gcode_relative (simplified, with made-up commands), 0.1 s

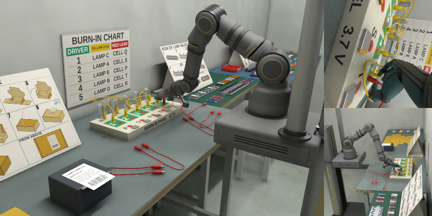R 573 -151 58, 40 -70 -59, 87 49 0, 12, tips 14 22 90, 15 57 91, 5 37 62. Base. Camera -182 1059 499, 51 -80 -32, -84 -54 2

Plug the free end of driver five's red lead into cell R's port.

G91 G1 X-4.1 Y7.4 Z13.2 A0.0 B0.0 C0.0 S12.8
